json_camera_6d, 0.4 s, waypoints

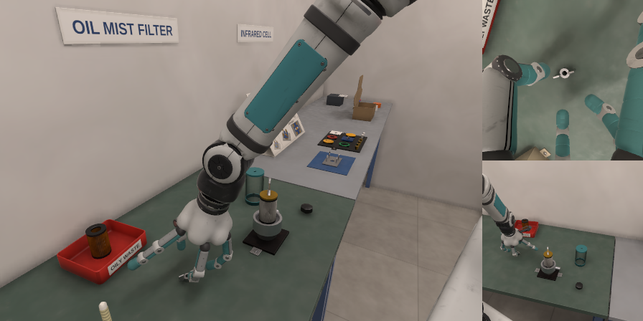R -100 201 569, -32 82 48, 68 55 -48, 59, tips 0 -37 147, 111 -36 131, 22 31 146, -22 31 146, -113 -36 129. Base. Camera 483, 1 -91 -40
{"arm": {"position": [-0.100, 0.201, 0.569], "rotation": [0.659, -0.169, 0.733, 0.679, 0.552, -0.483], "gripper": 0.059, "thumb": [0.000, -0.037, 0.147], "index": [0.111, -0.036, 0.131], "middle": [0.022, 0.031, 0.146], "ring": [-0.022, 0.031, 0.146], "little": [-0.113, -0.036, 0.129]}, "base": [0.000, 0.000, 0.000]}

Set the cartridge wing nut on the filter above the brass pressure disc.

{"arm": {"position": [-0.117, 0.229, 0.590], "rotation": [0.823, -0.217, 0.525, 0.568, 0.346, -0.747], "gripper": 0.051, "thumb": [0.000, -0.033, 0.147], "index": [0.113, -0.037, 0.129], "middle": [0.020, 0.029, 0.146], "ring": [-0.019, 0.027, 0.146], "little": [-0.113, -0.036, 0.130]}, "base": [0.000, 0.000, 0.000]}
